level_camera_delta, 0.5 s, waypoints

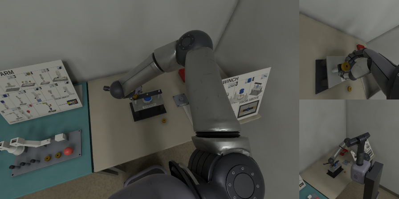R -78 573 392, -1 100 2, 51 -2 86, 38, tips 13 14 105, 20 65 105, 5 65 105, -8 34 55. Base. Head -24 57. Camera 744, 0 84 54, 100 0 0

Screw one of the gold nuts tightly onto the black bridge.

R501501498498400499501t500501500i500500500m500500500r500500499 B500500500 E500499
